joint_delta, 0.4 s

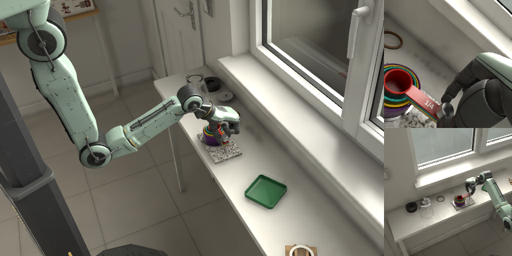R joints 25 -2 114 6 -76 -9, 527 -160 100, 0 1 -100, 97 -26 0, 11, tips 15 35 149, 25 75 150, 9 53 84, -13 50 75. Torso joints 729. Base. Camera -228 -989 1064, 46 62 -63, 74 -66 -11

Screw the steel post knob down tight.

R500500501499499500505t504496499i496504499m500500500r500500499
